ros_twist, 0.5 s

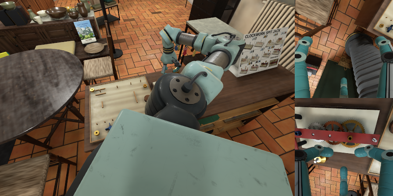R 111 -690 135, -15 -3 -99, 96 21 -16, 50, tips 0 -33 134, 29 17 134, -29 16 134. L 488 56 375, 0 0 -100, 0 -100 0, 142, tips 0 82 147, 71 -41 147, -71 -41 147. Base. Head -71 53. Camera 48 -73 658, 19 -57 -80, -95 -33 0

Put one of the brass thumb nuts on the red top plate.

right_twist: {linear: {x: 0.133, y: 0.064, z: -0.045}, angular: {x: 0.08, y: -0.09, z: 1.54}}
right_gripper: {position: 0.050}
right_thumb: {thumb_x: 0.000, thumb_y: 0.000, thumb_z: 0.000}
right_index: {index_x: 0.000, index_y: 0.000, index_z: 0.000}
right_middle: {middle_x: 0.000, middle_y: 0.000, middle_z: 0.000}
left_twist: {linear: {x: 0.000, y: 0.000, z: 0.000}, angular: {x: 0.00, y: 0.00, z: 0.00}}
left_gripper: {position: 0.142}
left_thumb: {thumb_x: 0.000, thumb_y: 0.000, thumb_z: 0.000}
left_index: {index_x: 0.000, index_y: 0.000, index_z: 0.000}
left_middle: {middle_x: 0.000, middle_y: 0.000, middle_z: 0.000}
cmd_vel: {linear: {x: 0.000, y: 0.000}, angular: {z: 0.000}}
head: {pan: 0.00, tilt: 0.00}
